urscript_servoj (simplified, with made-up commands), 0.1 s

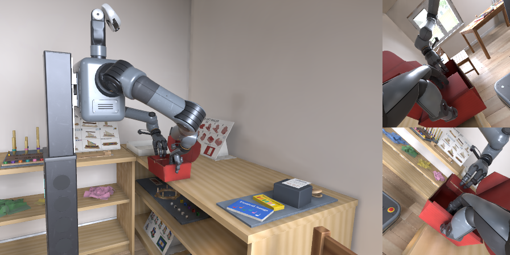R joints 46 50 -78 111 72 -40 -28, 426 -12 816, 1 0 -100, -3 100 0, 7, tips 17 35 122, 25 59 123, 6 59 123, -14 44 56. L joints 11 66 -34 111 111 -54 -75, 422 189 851, 1 -26 -97, -2 96 -26, 60, tips 16 -9 124, 27 -86 125, 6 -85 124, -13 -40 67. Torso joints 717. Base. Camera -182 -1169 1216, 51 85 -13, 86 -51 3
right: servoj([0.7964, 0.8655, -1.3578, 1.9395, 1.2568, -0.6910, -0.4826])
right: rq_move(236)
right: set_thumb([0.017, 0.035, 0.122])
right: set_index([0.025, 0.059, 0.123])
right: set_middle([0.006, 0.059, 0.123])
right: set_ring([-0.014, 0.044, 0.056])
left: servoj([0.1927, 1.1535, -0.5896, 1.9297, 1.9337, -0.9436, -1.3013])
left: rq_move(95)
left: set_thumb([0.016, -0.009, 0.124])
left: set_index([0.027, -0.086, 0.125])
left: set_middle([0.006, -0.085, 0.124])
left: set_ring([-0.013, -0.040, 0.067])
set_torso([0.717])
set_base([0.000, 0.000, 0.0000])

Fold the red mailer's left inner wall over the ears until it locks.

right: servoj([0.7890, 0.8611, -1.3614, 1.9205, 1.2769, -0.6852, -0.4977])
right: rq_move(255)
right: set_thumb([0.018, 0.045, 0.119])
right: set_index([0.025, 0.057, 0.123])
right: set_middle([0.006, 0.057, 0.122])
right: set_ring([-0.013, 0.043, 0.056])
left: servoj([0.1984, 1.1529, -0.5958, 1.9285, 1.9233, -0.9430, -1.2935])
left: rq_move(99)
left: set_thumb([0.017, -0.009, 0.124])
left: set_index([0.027, -0.085, 0.125])
left: set_middle([0.006, -0.084, 0.125])
left: set_ring([-0.013, -0.040, 0.066])
set_base([0.000, 0.000, 0.0005])
